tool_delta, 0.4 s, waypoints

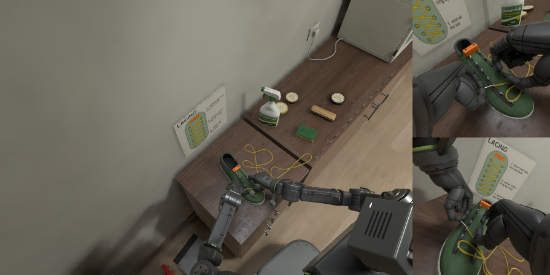R 86 1196 432, -47 88 7, -56 -36 75, 5, tips 14 27 90, 15 52 91, 5 36 62, -8 33 56, -18 33 50. L 42 1220 415, 42 91 2, 35 -14 -93, 0, tips 14 -32 90, 16 -44 92, 5 -36 57, -9 -35 50, -18 -34 46. Base. Camera 1295, -9 86 50, 99 10 0

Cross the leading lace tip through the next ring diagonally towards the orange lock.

R507509487496505501499t500499500i500499500m500500500r500500500l500500500 L489497495501500501500t500498499i500502499m500500500r500500500l501500500 B500500500
